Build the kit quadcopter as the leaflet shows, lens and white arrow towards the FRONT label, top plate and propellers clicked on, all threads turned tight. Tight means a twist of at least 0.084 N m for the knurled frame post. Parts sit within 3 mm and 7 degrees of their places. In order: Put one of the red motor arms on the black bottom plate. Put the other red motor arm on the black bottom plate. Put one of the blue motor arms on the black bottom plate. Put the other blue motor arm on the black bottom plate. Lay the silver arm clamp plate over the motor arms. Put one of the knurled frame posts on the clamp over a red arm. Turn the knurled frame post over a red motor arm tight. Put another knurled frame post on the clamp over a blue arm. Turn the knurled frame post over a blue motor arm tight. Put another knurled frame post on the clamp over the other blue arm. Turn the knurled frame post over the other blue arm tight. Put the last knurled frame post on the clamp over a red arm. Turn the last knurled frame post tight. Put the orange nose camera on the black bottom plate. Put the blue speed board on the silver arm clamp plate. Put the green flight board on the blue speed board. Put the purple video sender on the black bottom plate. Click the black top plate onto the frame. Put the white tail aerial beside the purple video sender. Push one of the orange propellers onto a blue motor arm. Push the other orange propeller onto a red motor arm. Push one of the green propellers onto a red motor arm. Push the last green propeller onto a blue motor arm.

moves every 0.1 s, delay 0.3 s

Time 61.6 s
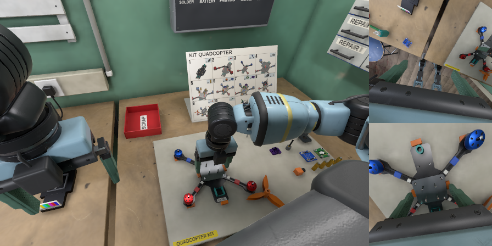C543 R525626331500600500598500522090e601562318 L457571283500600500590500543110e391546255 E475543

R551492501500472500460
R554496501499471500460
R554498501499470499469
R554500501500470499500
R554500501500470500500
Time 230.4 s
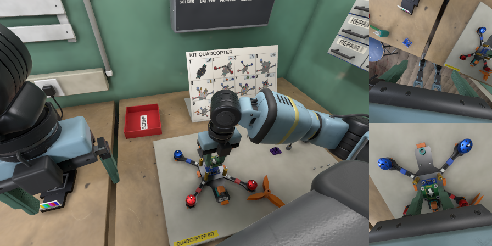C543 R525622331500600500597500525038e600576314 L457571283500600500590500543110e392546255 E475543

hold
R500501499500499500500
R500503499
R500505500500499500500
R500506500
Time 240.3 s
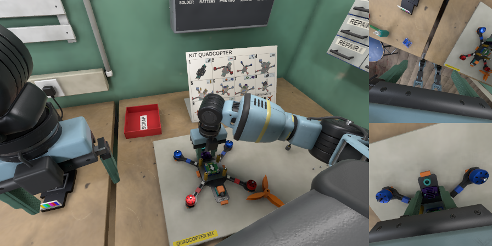C543 R521632347500600500597500524044e592578317 L457571284500600500590500543110e391546255 E475543

R543478515500500500540
R549487518500500500539
R551493519
R551497518
R551498518e526484486
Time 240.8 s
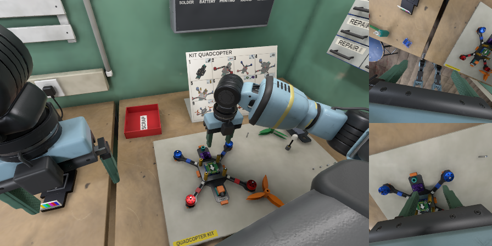C543 R536618352500600500597500524074e605570314 L457571284500600500590500543110e391546255 E475543

R552499518e523484486
R552500518e519487487
R551500519
R551501518
R551500518
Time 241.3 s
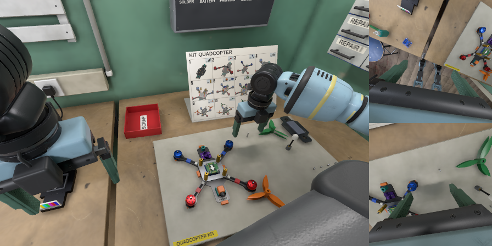C543 R564616362500600500597500525092e618562306 L457571284500600500590500543110e391546255 E475543

R551500518
R551501518
R552503518500501499500
R551505518
R548507518
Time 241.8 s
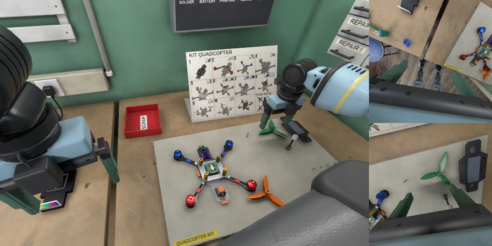C543 R591616372499600500597501525092e623558301 L457571284500600500590500543110e391546255 E475543

R540510515
R526513510
R513511505
hold
hold
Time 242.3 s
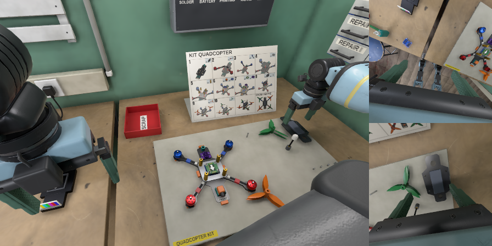C543 R616620380500600500597501524092e620560304 L457571284500600500590500543110e391546255 E475543

R500500500
hold
R500505500
R500513501
R500519501500499500500
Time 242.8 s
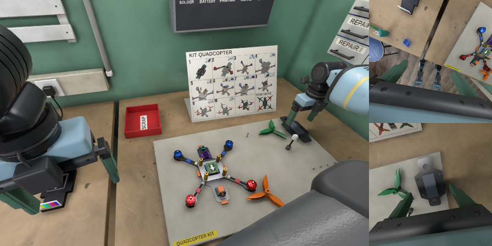C543 R618622381500600500597500524092e620561304 L457571284500600500590500543110e391546255 E475543

R500520501
R500517500e497503502
R500513500
R501508500
hold
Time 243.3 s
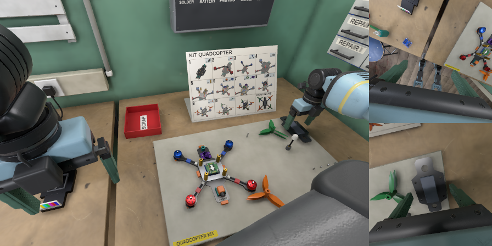C543 R618630382500600500597500525092e618564305 L457571284500600500590500543110e391546255 E475543

hold
R499500500500500500460
R500500500500500500460
R500500500500500500460
R500500500500500500490
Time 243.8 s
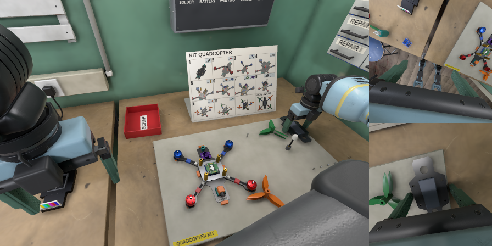C543 R618633382500600500597500524092e618564306 L457571284500600500590500543110e391546255 E475543

R500500500500500500490
R500500500500500500490
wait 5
R499490500
R498479499
R492466495
R483460491
